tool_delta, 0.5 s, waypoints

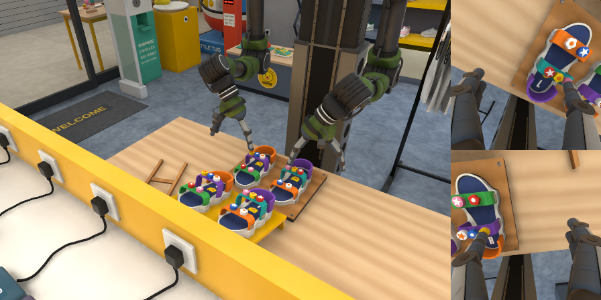R 4 588 908, -4 100 3, -79 -5 60, 126, tips 0 -74 146, 12 74 146, -12 74 147. L 244 588 765, 5 100 -1, -97 5 23, 126, tips 0 73 147, 12 -74 146, -12 -74 146. Base. Camera 691, -2 57 82, 100 3 0

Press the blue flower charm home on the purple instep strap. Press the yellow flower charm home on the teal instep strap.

R488490490497500500500t500499500i500500500m500500499 L487510490503500500500t500502498m500500500 B500500500
